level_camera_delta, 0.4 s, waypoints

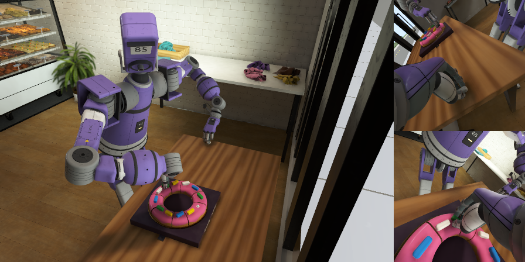R -104 779 859, -3 100 3, -16 -3 99, 5, tips 19 37 124, 24 59 126, 6 56 125, -10 43 56. L 90 837 1296, 0 100 0, 39 0 92, 7, tips 14 -35 124, 24 -57 125, 6 -57 125, -10 -43 56. Base. Camera 855, 2 51 86, 100 -3 0

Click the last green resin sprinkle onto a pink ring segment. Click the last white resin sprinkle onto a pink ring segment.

R499502500500500500503t500497500i500502499m500500500r500500500 L501500499500500500493t502476490i498513494m499514493r500500500 B500500500
